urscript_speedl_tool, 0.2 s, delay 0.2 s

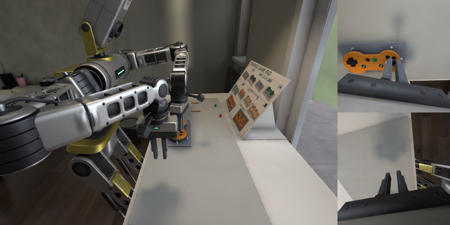R -48 348 440, 0 100 0, -100 0 9, 17. L 25 388 663, 0 100 0, -34 0 -94, 10. Base. Camera 470, -3 43 90, 100 7 0

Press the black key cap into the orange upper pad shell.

speedl(in_tool([0.000, 0.000, 0.000, 0.00, 0.00, 0.00]), a=5) # right
rq_move(215) # right
speedl(in_tool([0.000, 0.000, 0.047, 0.00, 0.00, 0.00]), a=5) # left
rq_move(255) # left
set_base([0.000, 0.000, 0.00])
